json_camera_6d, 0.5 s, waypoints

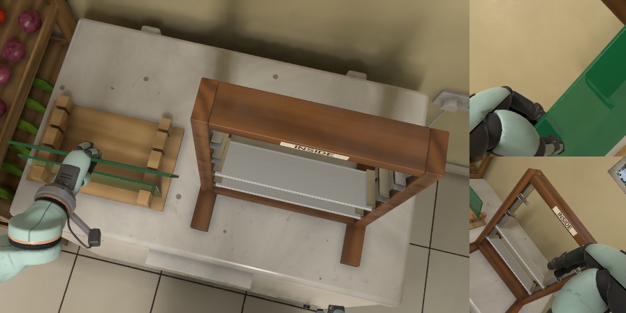R 107 241 632, -2 30 96, 8 -95 30, 81, tips 13 -10 103, 18 89 104, 3 90 105. L -259 8 961, 7 -14 99, -21 97 15, 0, tips 13 -35 105, 19 -47 105, 6 -46 106. Base. Camera 2026, 2 -29 -96
{"right": {"position": [0.107, 0.241, 0.632], "rotation": [-0.997, -0.083, 0.001, 0.080, -0.952, 0.296], "gripper": 0.081, "thumb": [0.013, -0.010, 0.103], "index": [0.018, 0.089, 0.104], "middle": [0.003, 0.090, 0.105]}, "left": {"position": [-0.259, 0.008, 0.961], "rotation": [0.975, 0.220, -0.038, -0.212, 0.966, 0.151], "gripper": 0.000, "thumb": [0.013, -0.035, 0.105], "index": [0.019, -0.047, 0.105], "middle": [0.006, -0.046, 0.106]}, "base": [0.000, 0.000, 0.000]}

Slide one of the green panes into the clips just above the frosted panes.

{"right": {"position": [0.107, 0.241, 0.633], "rotation": [-0.996, -0.084, 0.000, 0.080, -0.952, 0.295], "gripper": 0.081, "thumb": [0.013, -0.010, 0.103], "index": [0.018, 0.089, 0.104], "middle": [0.003, 0.090, 0.105]}, "left": {"position": [-0.189, 0.068, 0.909], "rotation": [0.974, 0.224, -0.039, -0.192, 0.902, 0.387], "gripper": 0.000, "thumb": [0.020, -0.076, 0.077], "index": [0.016, -0.027, 0.095], "middle": [0.003, -0.025, 0.092]}, "base": [0.000, 0.000, 0.000]}
